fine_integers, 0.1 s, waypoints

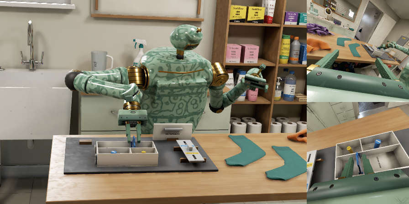R 586 -424 84, 71 -21 -67, -28 -96 0, 26. L 283 366 180, 79 -61 -7, -59 -78 19, 110. Base. Camera 2037 -1065 652, -87 43 -26, 43 90 5
58580,-42424,8380,27406,-3963,12211,2616,28340,36634,17953,19097,-4561,16628,11000,0,0,0

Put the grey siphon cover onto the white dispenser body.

58542,-42369,9626,27414,-3968,12206,2616,28410,36562,17922,19054,-4571,16645,11000,-9,1,1
